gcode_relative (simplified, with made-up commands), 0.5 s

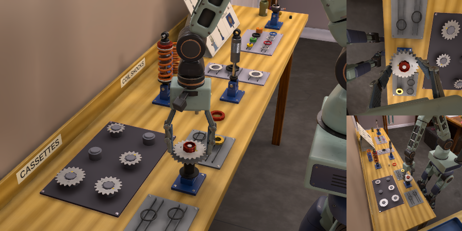R 396 36 117, 0 0 -100, 96 30 0, 85. Base. Camera 68 949 806, 32 -79 -53, -93 -38 0

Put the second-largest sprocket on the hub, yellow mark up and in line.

G91 G1 X0.0 Y0.1 Z-3.2 A-0.5 B-0.3 C0.0 S79.8
